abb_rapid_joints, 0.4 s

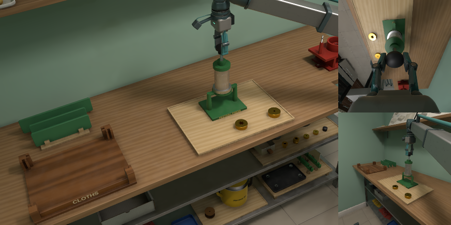R joints 32 109 234 235 0 -109 152, 797 -464 292, 0 0 -100, -7 -100 0, 42. Torso joints 613. Camera 1422 634 1035, -26 -73 -63, -91 41 -10
MoveAbsJ [31.8,108.6,233.9,234.6,0.0,-108.8,152.1], vmax, fine, tool0;
g_MoveTo 41.8;
Set_torso [613.1];

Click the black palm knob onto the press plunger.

MoveAbsJ [31.8,108.5,233.8,234.5,0.0,-108.7,152.1], vmax, fine, tool0;
g_MoveTo 69.9;
